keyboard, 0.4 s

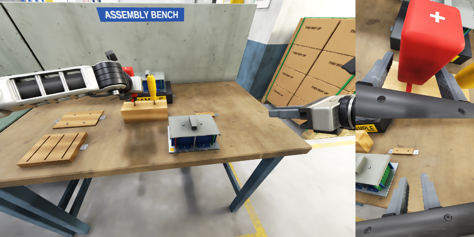R 281 213 295, -38 54 75, 89 0 45, 21. L -184 235 472, -11 57 81, 99 0 14, 68. Base. Camera 373, 0 63 78, 100 0 0

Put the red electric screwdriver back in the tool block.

L> d4 r10 s29
